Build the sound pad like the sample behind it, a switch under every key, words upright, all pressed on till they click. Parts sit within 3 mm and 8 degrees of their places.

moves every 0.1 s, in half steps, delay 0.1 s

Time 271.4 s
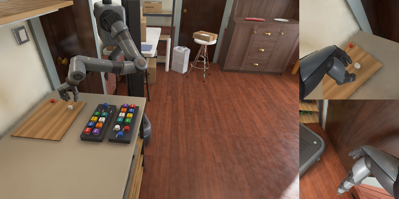C535 R400725671524597509410526464096t517487622i529606623m506607625r482607621e458599663 L386645457501600500596499472033t517478623i526429625m506428624r487460566e480612495

L481538517499498502500
L493526506
L499514502
hold
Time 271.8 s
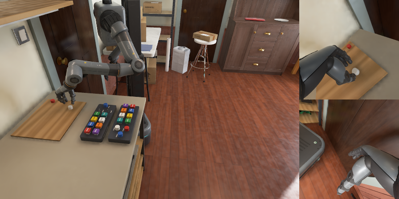C535 R400725671524597509410526464096t517487622i529606623m506607625r482607621e458599663 L382652459500600500596499473033t517478623i526429625m506428624r487460566e479613497

hold
hold
L500510500
L499522502
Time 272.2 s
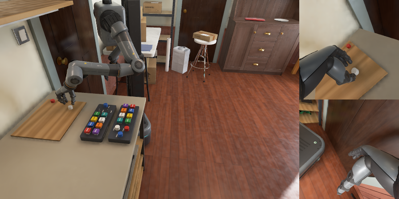C535 R400725671524597509410526464096t517487622i529606623m506607625r482607621e457599663 L382653459500600499596500473033t517478623i526429625m506428624r487460566e479613497

L499530502502500501500
L499528502
L500520500
L500514500
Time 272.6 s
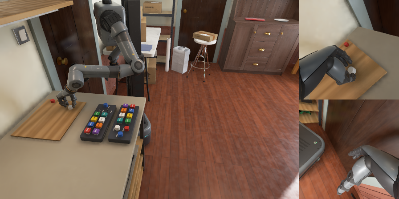C535 R400725671524597509410526464096t517487622i529606623m506607625r482607621e457599663 L382659460500600500596501473033t517478623i526429625m506428624r487460566e478614498

hold
hold
hold
Lt500495500i499506500m500505500
Lt500490500i499511500m500510500
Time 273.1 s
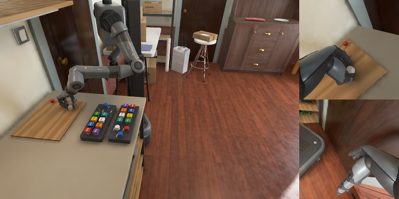C535 R400725671524597509410526464096t517487622i529606623m506607625r482607621e457599663 L382660460500600500596501473032t517478623i526430625m506429624r487460566e478615498

Lt500489501m500511501
Lm500504500
Lt500501500i500501500
Lt501496498i500503499m500502498r500500499
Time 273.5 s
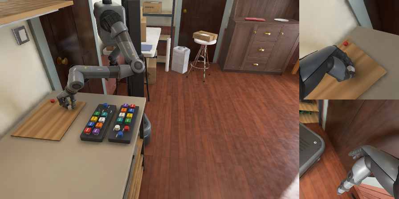C535 R400725671524597509410526464096t517487622i529606623m506607625r482607621e457599663 L382660460500600500596501473018t517471625i525438625m506436625r487460566e478615498

Lt501491497i500506498m500505498r500500497
Lt501492497i500505498m500504498
L500494500t501491498i500506499m500505499r500500497e497504505
L500480500r500500497
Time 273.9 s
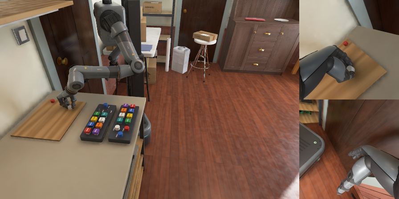C535 R400725671524597509410526464096t517487622i529606623m506607625r482607621e457599663 L382659460500600501596501473017t517471623i525439625m506437624r487460563e478615499

L508460498500498500500
L523440494r500500497
L547434491500498500500
L571442487500494500500t501490497r500500497
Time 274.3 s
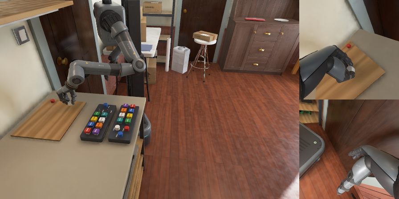C535 R400725671524597509410526464096t517487622i529606623m506607625r482607621e457599663 L387648459499600500597501474016t517471624i525439625m506437625r487460560e482612499

L587454483500494500500t501489497i500506498m500505498r500499497
L594468482500494498500t501488497m500506498
L598478479501492498500t501487496i499507497
L600488478502492500500r500499499
